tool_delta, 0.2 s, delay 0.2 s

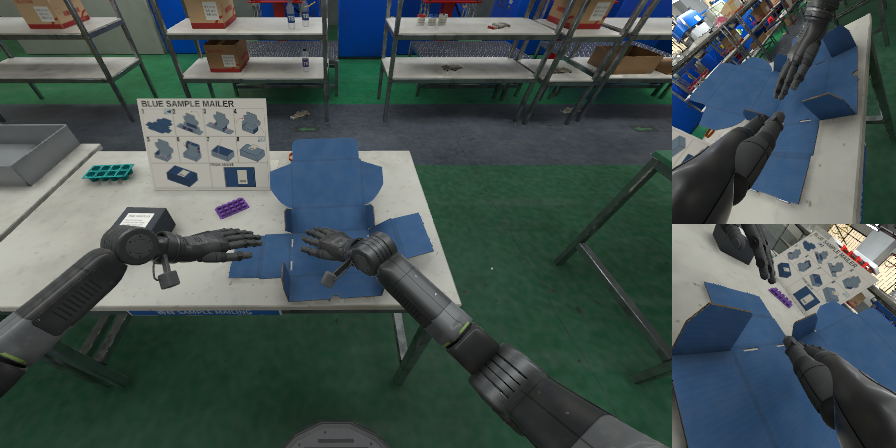R -21 623 442, -11 98 14, -63 -18 75, 29, tips 55 104 75, 26 141 100, 4 153 102, -17 145 98, -39 120 88. L -268 575 393, 8 99 6, -73 10 -67, 30, tips 55 -104 74, 27 -143 97, 4 -153 102, -18 -145 98, -40 -123 85. Base. Head 0 46. Camera 1446, 0 73 69, 100 0 0

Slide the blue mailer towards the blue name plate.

R502492547500500500499i500503496m500500500r499500500l500502496 L464490583504498490501i500500500m500500500r500500500l500500500 B500500500
